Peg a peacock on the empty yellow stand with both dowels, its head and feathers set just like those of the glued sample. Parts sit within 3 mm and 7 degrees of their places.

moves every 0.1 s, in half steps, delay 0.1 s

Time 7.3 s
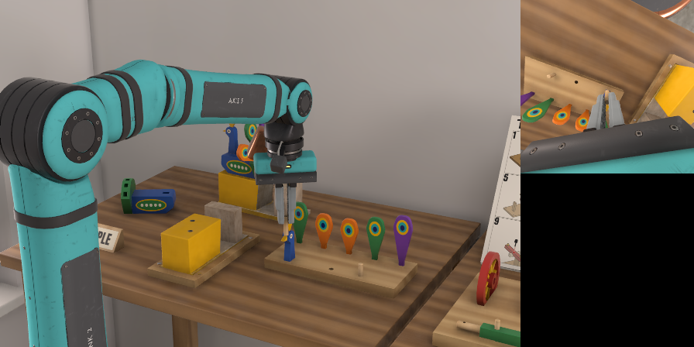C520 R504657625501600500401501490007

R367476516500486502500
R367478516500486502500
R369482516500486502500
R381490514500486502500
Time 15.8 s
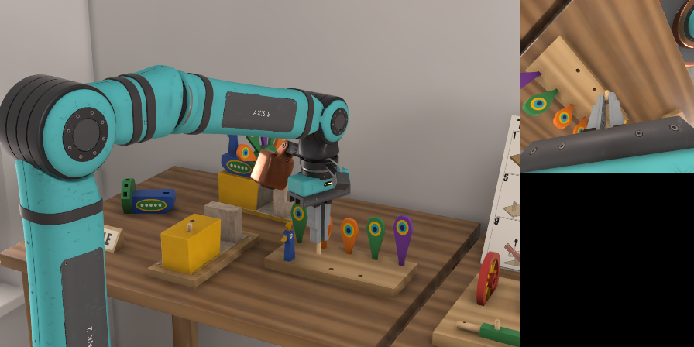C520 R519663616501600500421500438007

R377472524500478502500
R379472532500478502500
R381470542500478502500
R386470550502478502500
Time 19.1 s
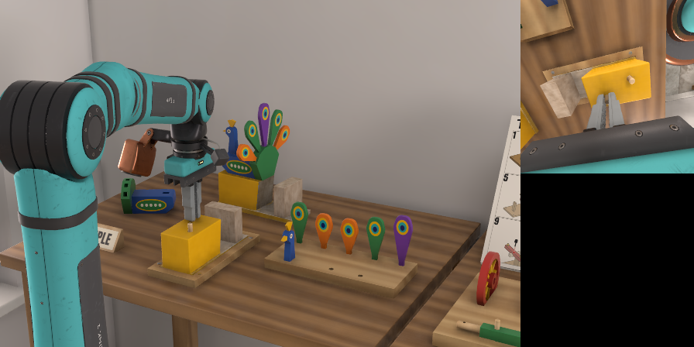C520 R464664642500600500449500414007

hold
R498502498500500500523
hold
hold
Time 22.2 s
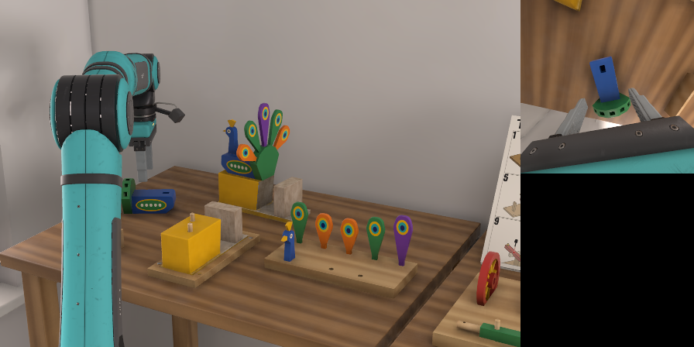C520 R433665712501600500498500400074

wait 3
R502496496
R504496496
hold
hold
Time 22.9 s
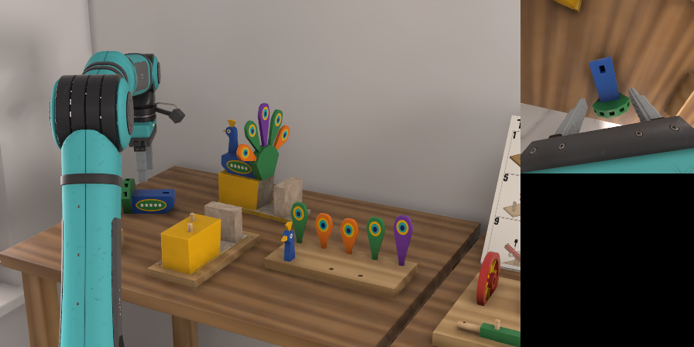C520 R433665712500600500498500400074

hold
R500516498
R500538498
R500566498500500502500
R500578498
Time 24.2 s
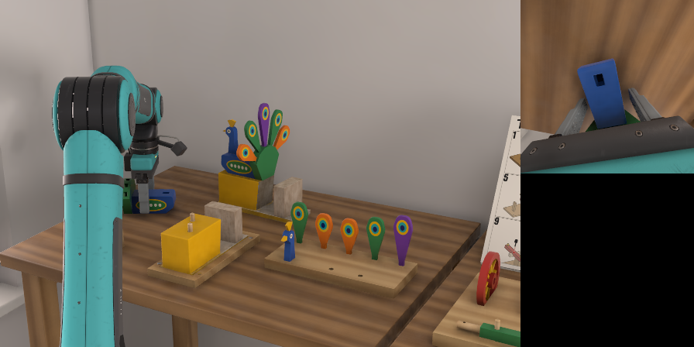C520 R433684712500600500498500400055

R500498498500500500460
R500496498500500500490
R500498498500500500490
R500496498500500500490
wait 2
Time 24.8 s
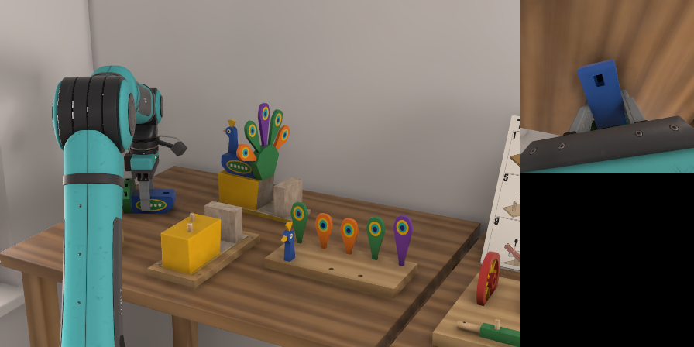C520 R433684712500600500498500400046

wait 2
R502480494500502500500
R506462486500508500500
R515448464500526500500
R526442443500544500500
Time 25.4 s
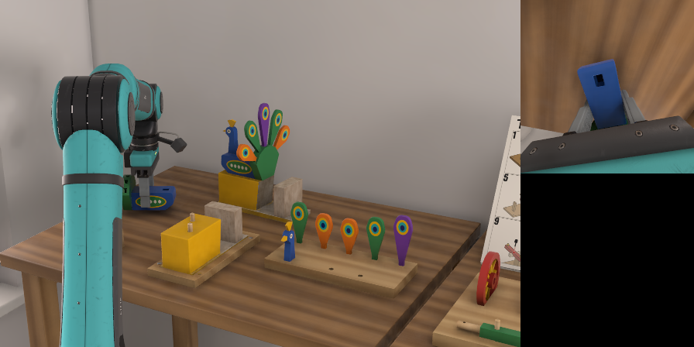C520 R434679710500600500492500400046

R532444425500558500500
R537448415500564500500
R539452413500568500500
R539454413500568500500
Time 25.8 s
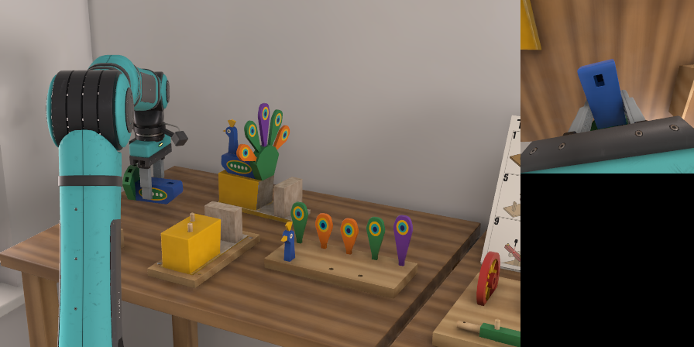C520 R440670696500600500455500411046

R537454413500568500500
R537454413500568500500
R539456411500568500500
R537458411500568500500
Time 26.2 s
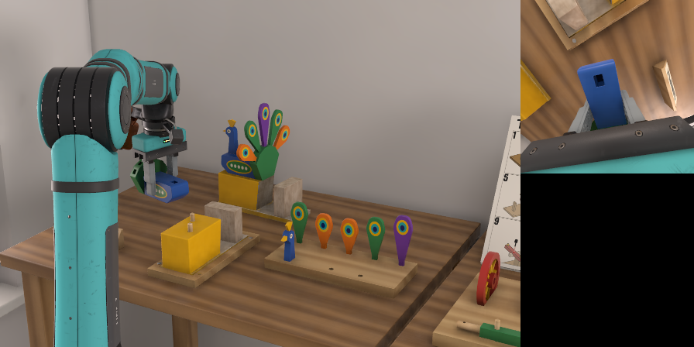C520 R446663681499600500422500438046

R539458413500568500500
R537460413500568500500
R537460413498568500500
R537462413498568498500
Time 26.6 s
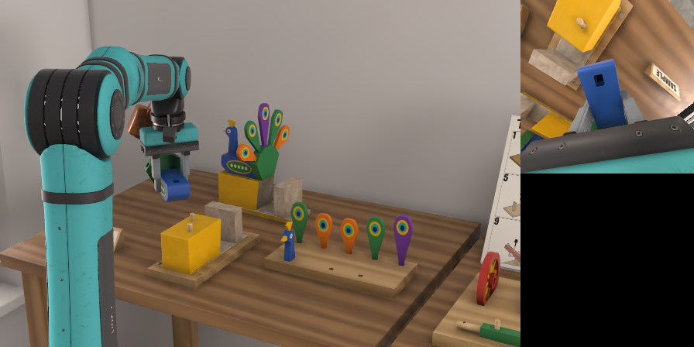C520 R453656666499600501403499476046

R537464413498568498500
R539468413500568498500
R537474413500568500500
R537482413500566500500
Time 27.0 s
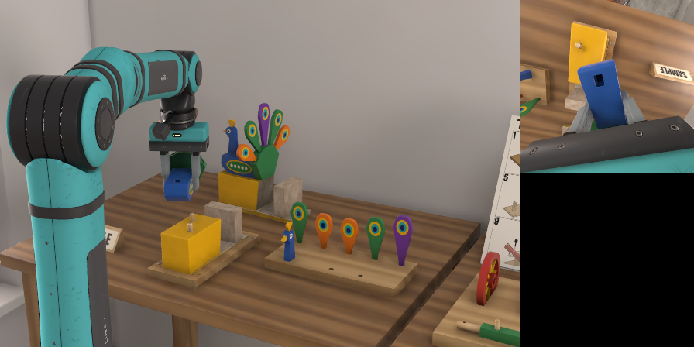C520 R460651650500600500402500519046

R531500423500558500500
R526516437498548498500
R515528460498530498500
R509530482
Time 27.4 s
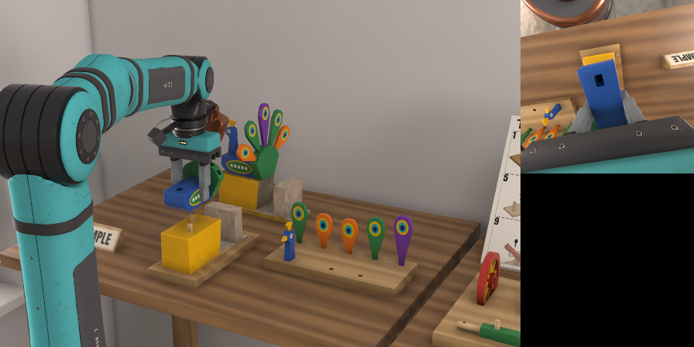C520 R465653639500600500413500549046

R502520494
hold
R498500498
hold
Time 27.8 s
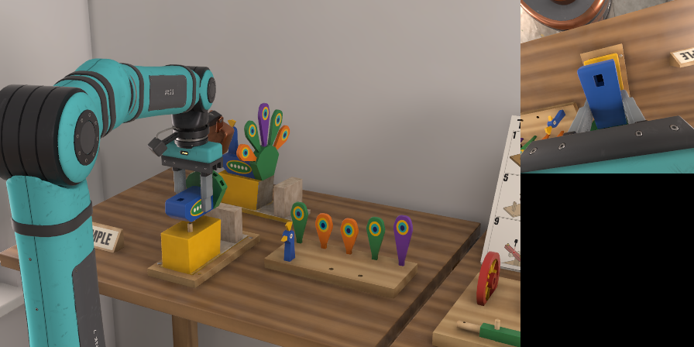C520 R466656638500600500413500550046

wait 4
R498498500
hold
hold
hold
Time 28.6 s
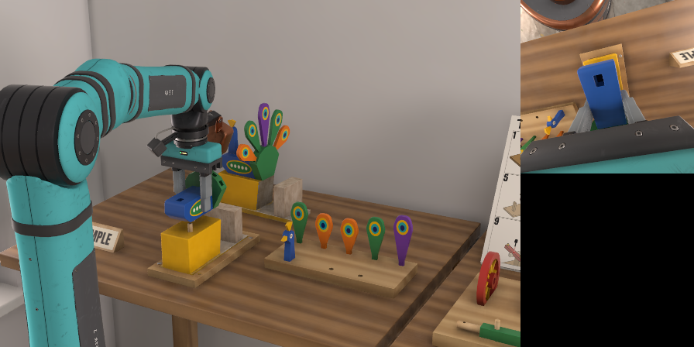C520 R465656639500600500413500550046

R498502496502502500500
R498508496
R498514496
R500516498
R500522500
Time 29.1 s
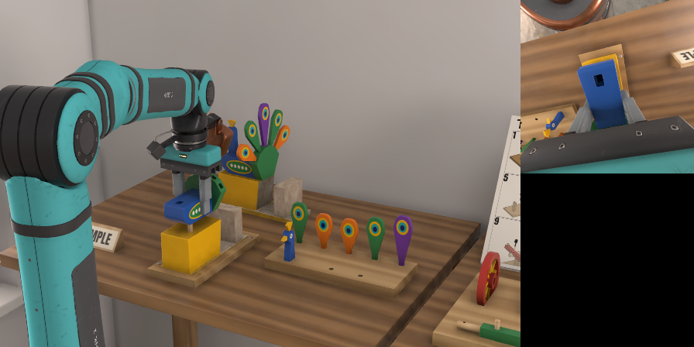C520 R465658638500600500414500551046

R500524498
R498518498
hold
hold
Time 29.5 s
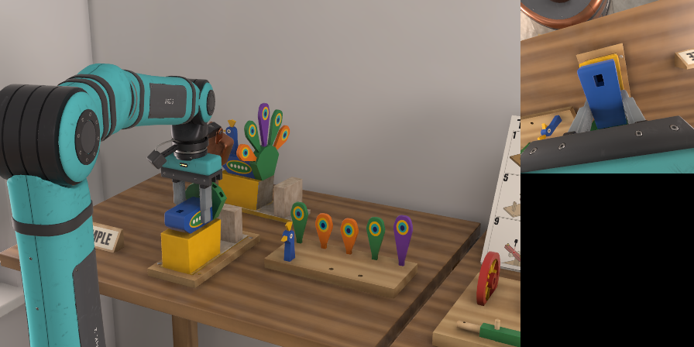C520 R465662638500600500414500551046

hold
hold
R500502498500500500528
hold
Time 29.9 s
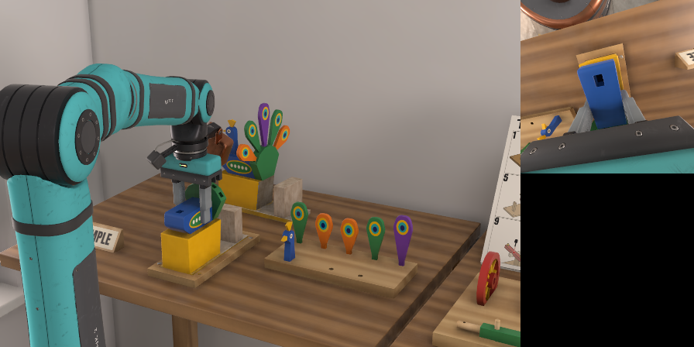C520 R465662638500600500414500551047

hold
hold
hold
hold
R500478500
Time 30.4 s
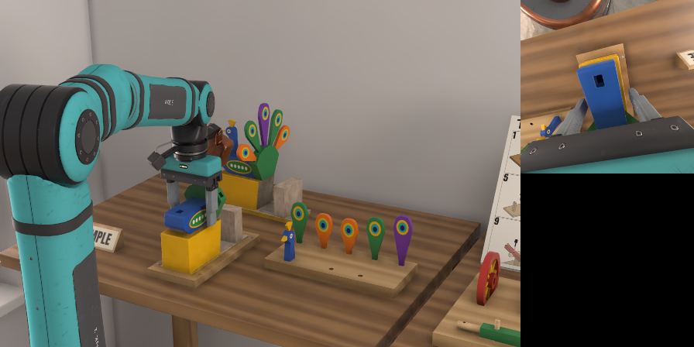C520 R465663638500600500414500551074

R500458500
R502436496
R508430490
R537440471
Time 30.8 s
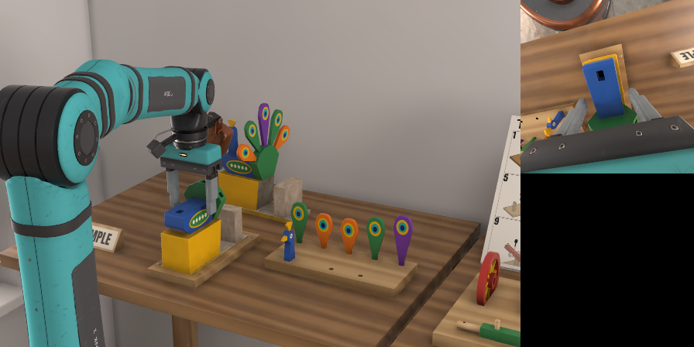C520 R466653638500600500414500551074

R570460450
R598478437
R612490440
R623498462
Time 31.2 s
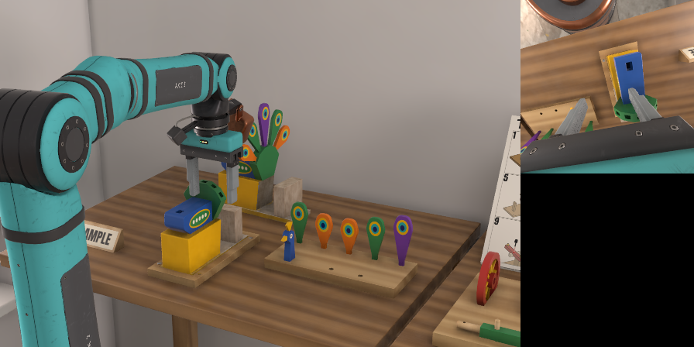C520 R481648629500600501414500551074

R629502486500500500462
R630510514
R619524530
R593550531
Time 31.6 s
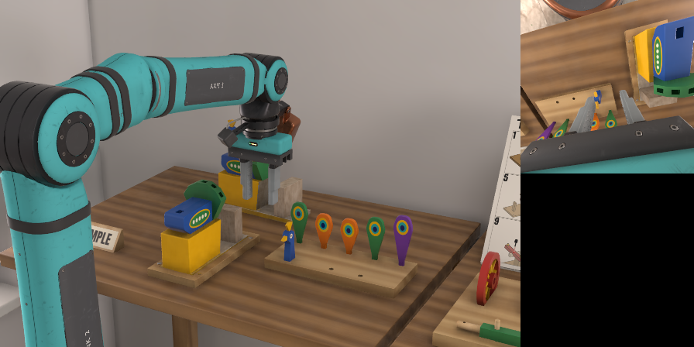C520 R503650630499600501414499551036

R561576522
R530588509
R512588502
R502576500
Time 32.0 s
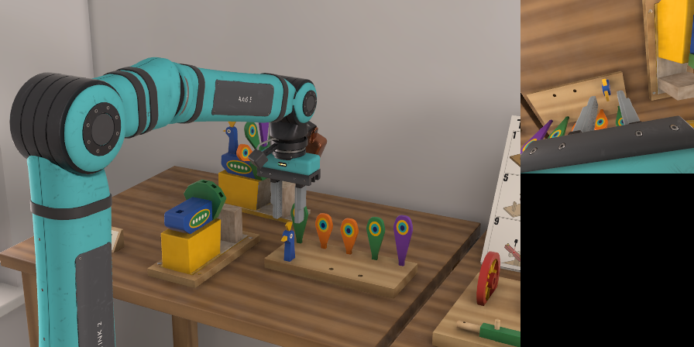C520 R511664633499600500414499551036

R498560500
R498534500
hold
hold
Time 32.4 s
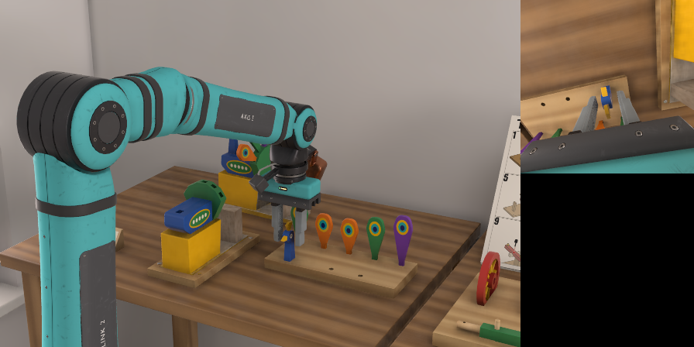C520 R511673633500600500414499551036

R498498498
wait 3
R500498498500500500464
hold
hold
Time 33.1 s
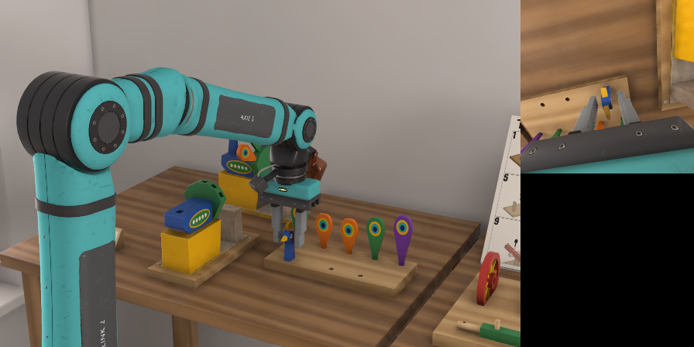C520 R511673633500600500414500551017

hold
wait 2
R498482500
R498464500
R496444498
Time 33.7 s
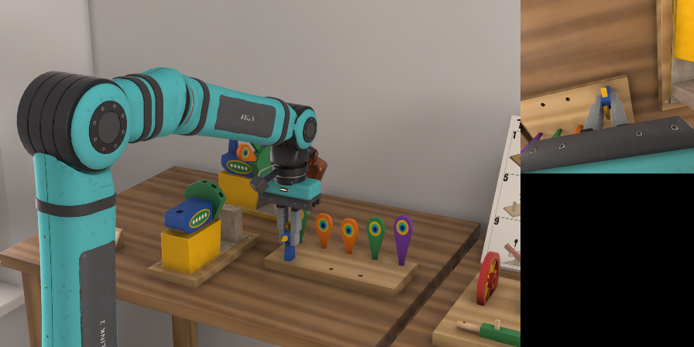C520 R511671633500600500414499551013

R490434498
R470422497
R446414496
R422414493
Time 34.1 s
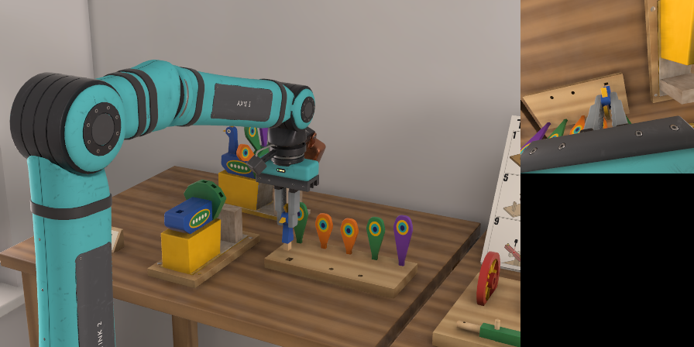C520 R508660632500600500414500551013

R406416491
R398424491500500500500
R392430491
R390436490
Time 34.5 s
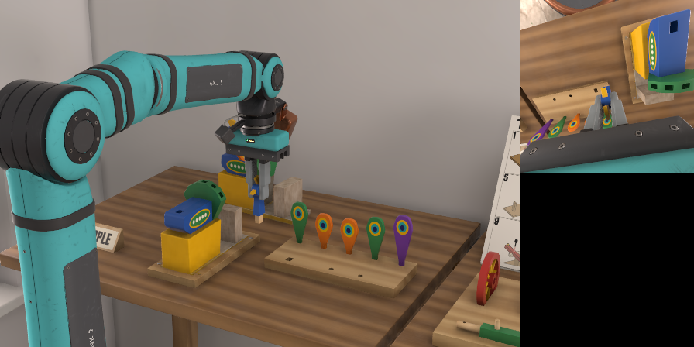C520 R492645631501600500414500551013

R386440490
R384448490
R384460490
R402488491
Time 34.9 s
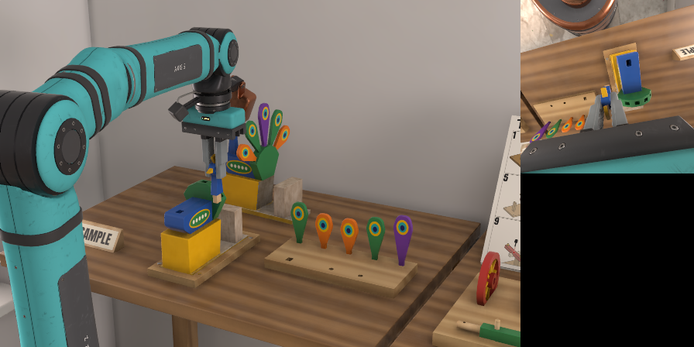C520 R472635630501600500414501551013

R426514494
R458532497
R480532497
R494520498
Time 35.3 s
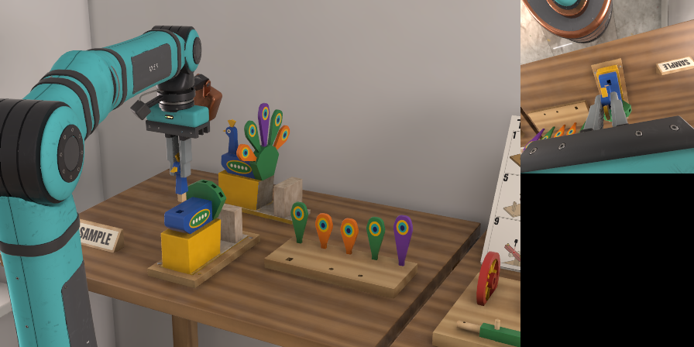C520 R460637629500600500414500551013

R498508498
hold
hold
hold
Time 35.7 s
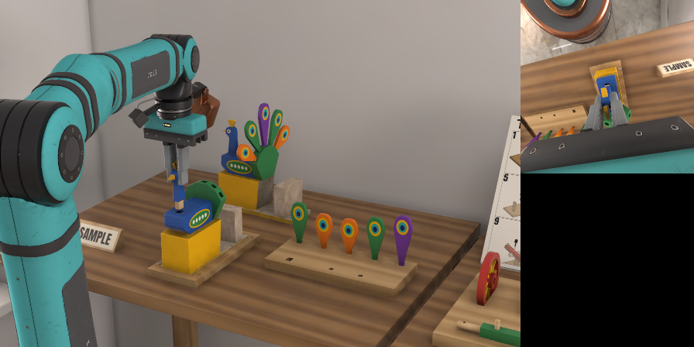C520 R459639629500600500414500551013

R500504498
R498510498
R498516498
R498518498
R500522498
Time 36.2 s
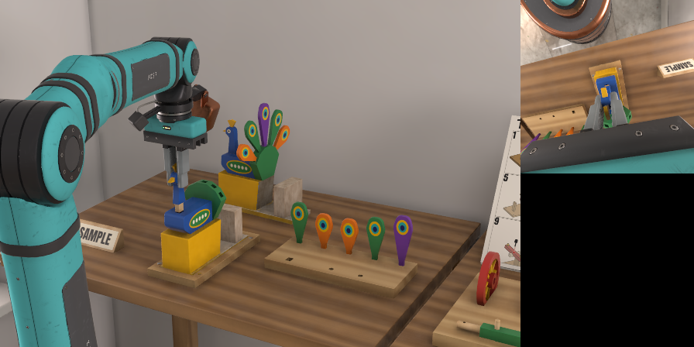C520 R459641628500600500414500551013

R500526498
R500518498
hold
hold
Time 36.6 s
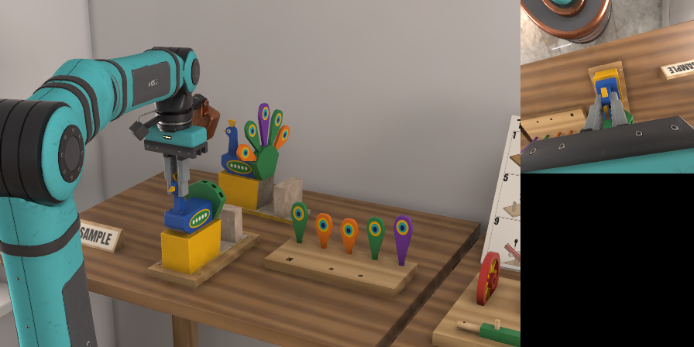C520 R459645629500600500414500551013

R500502498500500500523
hold
hold
hold
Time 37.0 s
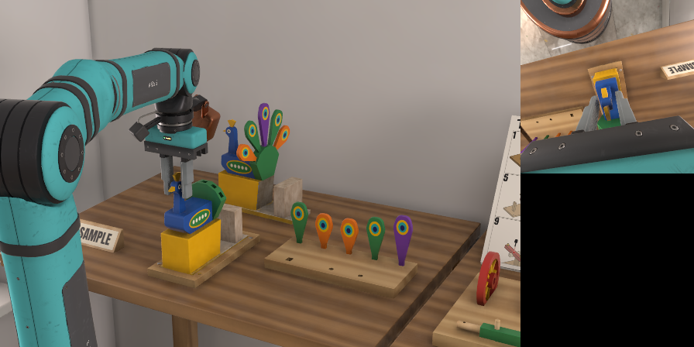C520 R459646629500600500414500551036

hold
hold
R500480498
R500460498
R498436498
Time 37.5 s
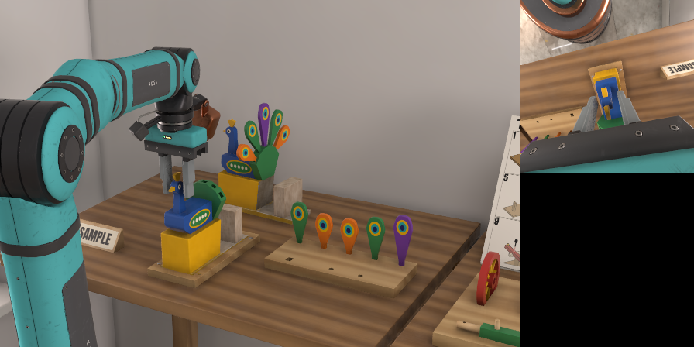C520 R459643628500600500414500551036

R502426498500498500500
R520428503502488500500
R546440507506474500500
R574468514510456502500
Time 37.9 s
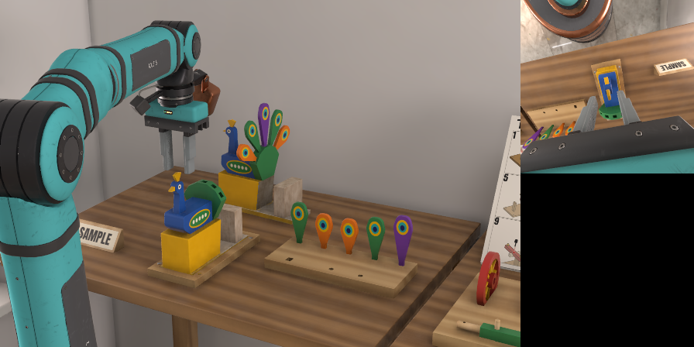C520 R463631629500600502411499545036

R595498519514442502500
R607522521516436505500
R609534522516434505500
R609538520516434503500
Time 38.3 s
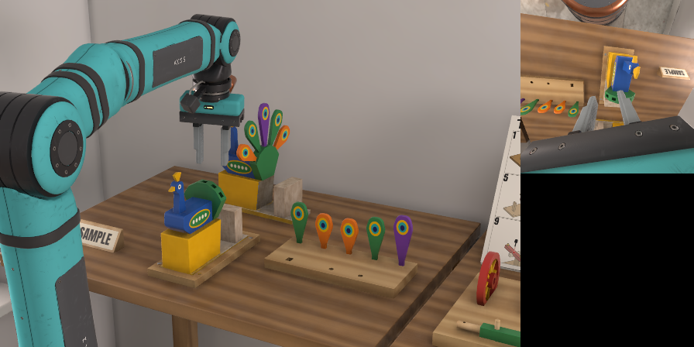C520 R480633633495599510401494508036

R609542520516434503494
R607546519516434503500
R607548519516434503500
R607550519516434503500
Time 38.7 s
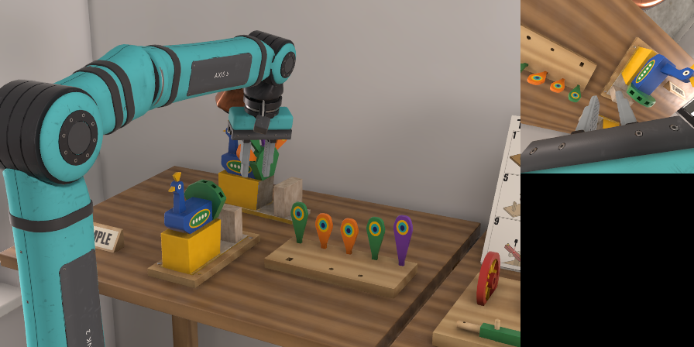C520 R500641637487598516406493467030

R607550519516434503500
R605552519516434505500
R603554519516434505500
R599558519516436505500
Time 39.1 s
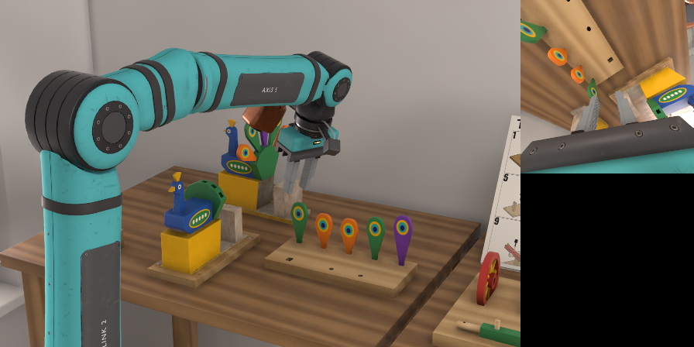C520 R519651641477596518428495431030

R589562519514442502500
R551570518510460500500
R511574516
R484568513
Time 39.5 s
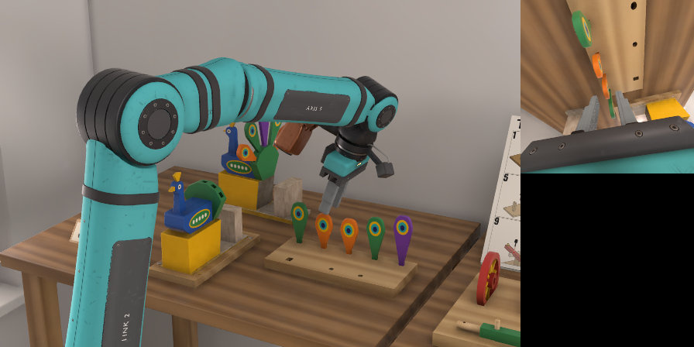C520 R531664645470594517449500414030

R480552509
R486532506500500500500
hold
hold
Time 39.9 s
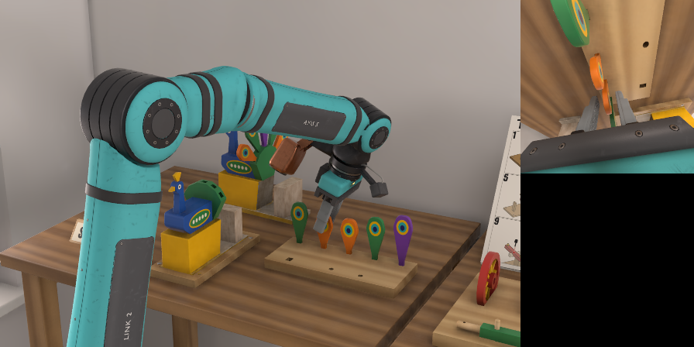C520 R528671646470594517450500414030

hold
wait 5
R496498500500500500470
hold
hold
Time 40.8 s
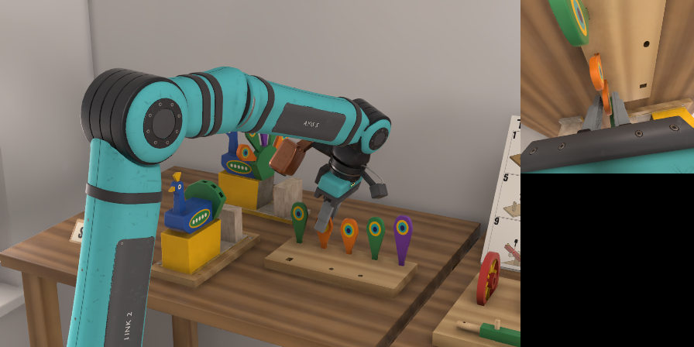C520 R528671646470594517450500414007

hold
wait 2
R498480498
R498464498
R498442498
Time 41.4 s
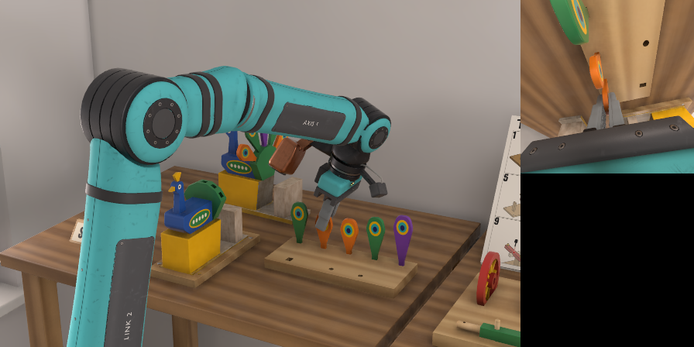C520 R528669646470594517450500414007

R496430500
R490410504498500496500
R480396509496500494500
R461390519494500490500
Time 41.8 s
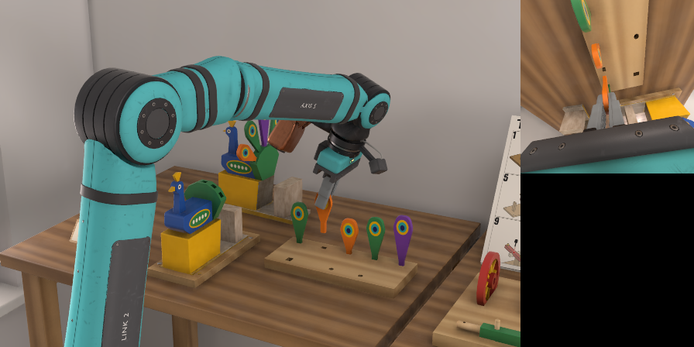C520 R527654647472595516449500414007

R445398528490500486500
R425420538489500480500
R408442545485500473500
R398466549483500471500
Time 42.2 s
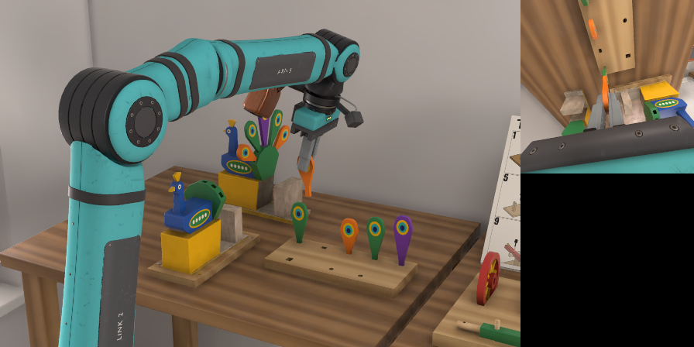C520 R515639653483598510449500414007

R394484551483500469500
R392494549483500469500
R389498542483500469500
R385496534483500469500
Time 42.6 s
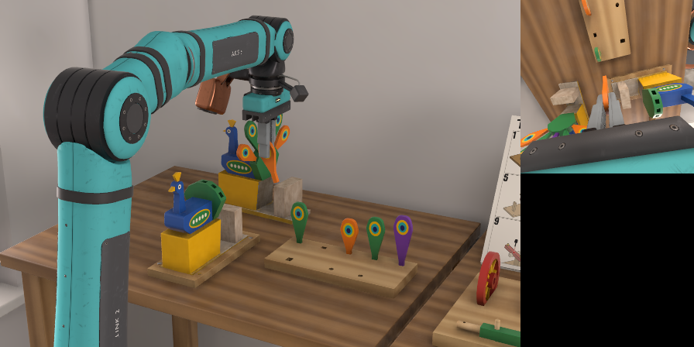C520 R496637662503600498449500414007

R383498526481500469500
R383496518481500469500
R382496512481500469500
R380496504481500469500
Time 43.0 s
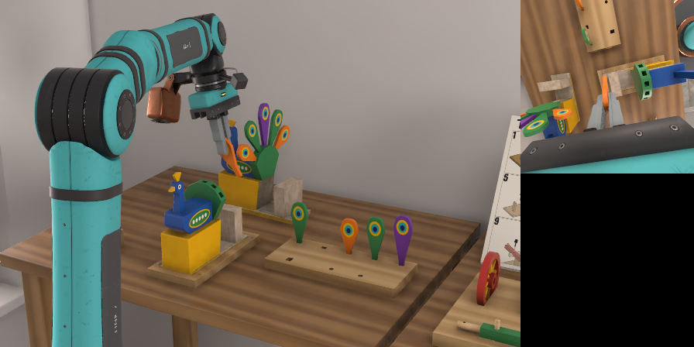C520 R475637666523596487449500414007

R380496496481500467500
R382500490481500467500
R389504482481500467500
R419516473483500473500
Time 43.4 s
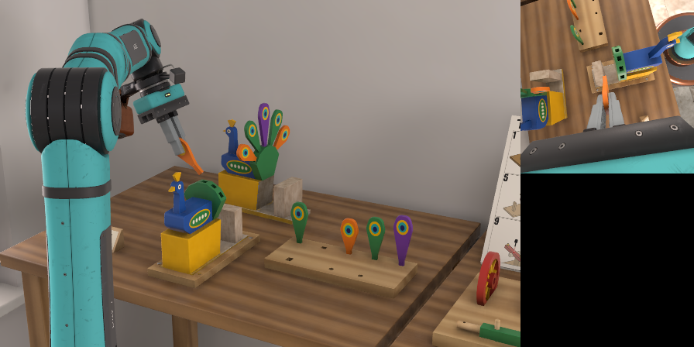C520 R454637665542587476449501414007

R455528467487500478500
R491530470490502488500
R511522476
R514512486
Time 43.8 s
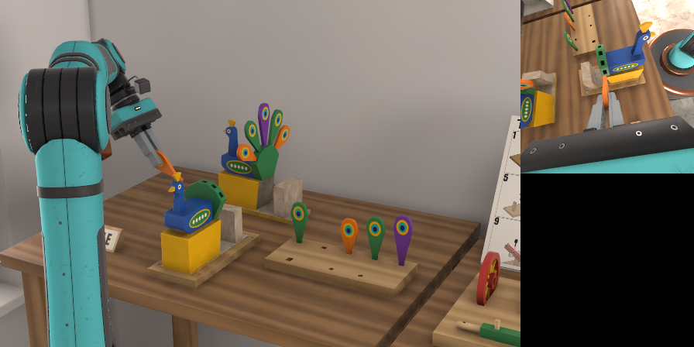C520 R449642660551581470449500414007

hold
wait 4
R502496496
R504498496
R504498496
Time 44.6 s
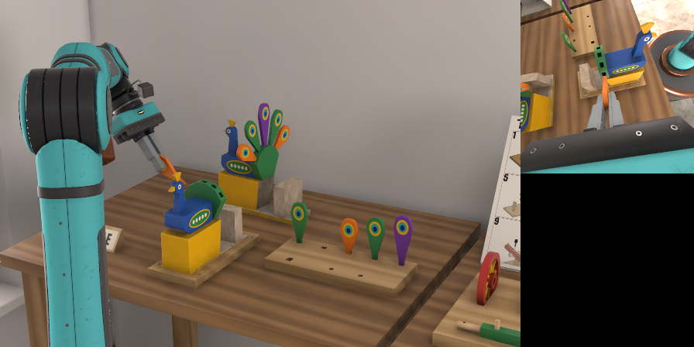C520 R450643659551581470449500414007

hold
hold
R506498496
R508498494502500500500
R512502492
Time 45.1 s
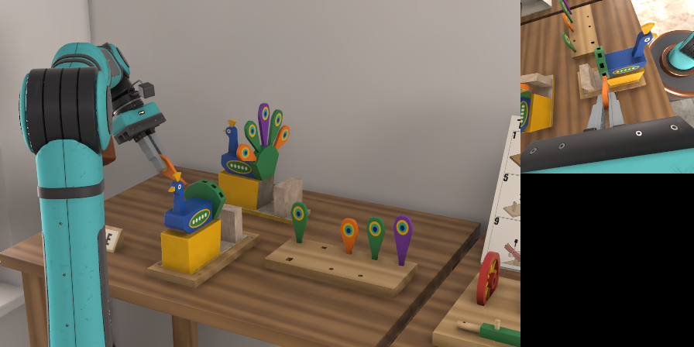C520 R450643659551581470449500414007

R512504490
R514506490
R516508489
R518510489
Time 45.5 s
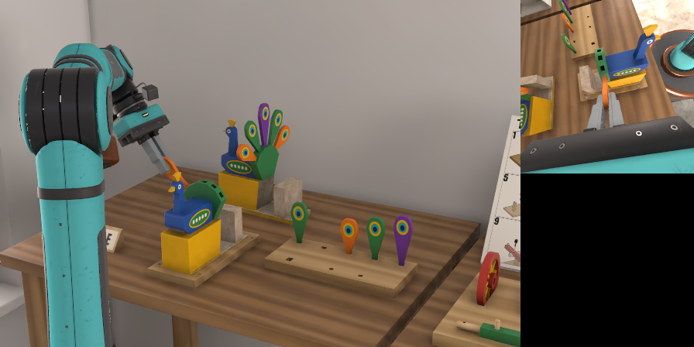C520 R453644658551581471449501414007

R518512489
R514508490
hold
hold
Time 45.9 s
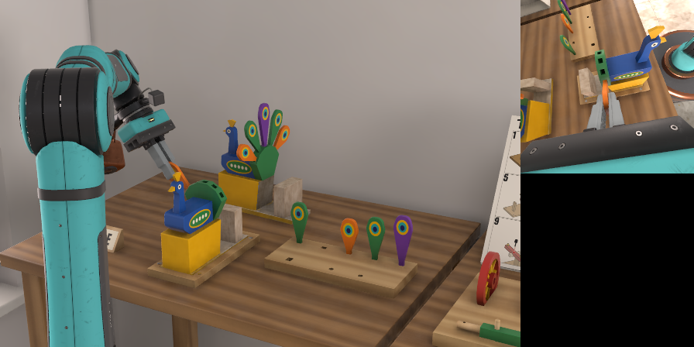C520 R455647657551581470449501414007

hold
R500498498500500500523
hold
hold
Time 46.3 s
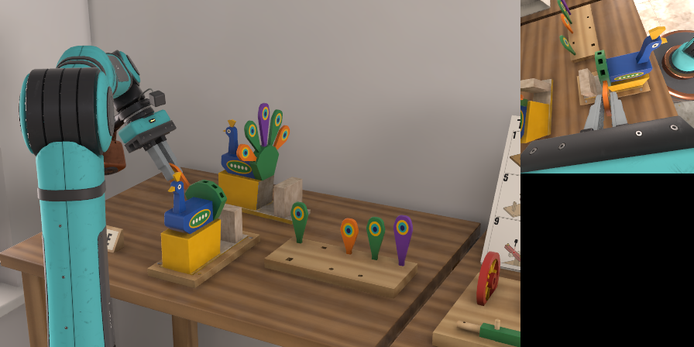C520 R455647656551581470449501414030

hold
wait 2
R492482504
R482466509
R471448517
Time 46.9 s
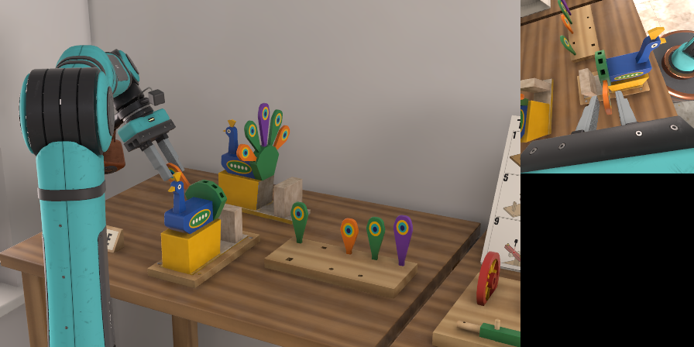C520 R454644657551581471449501414030

R471442517500500502500
R506444508504500508500
R552456496510500514500
R595476481511500518500
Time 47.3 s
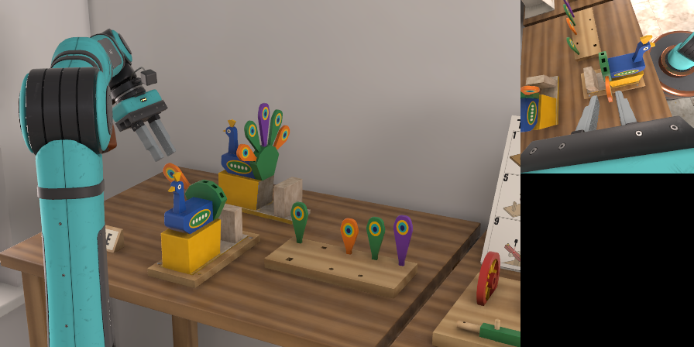C520 R454635660547584472449500414030

R615496474513498520500
R621510470513498520500
R623516468513500520500
R623520468511500520500
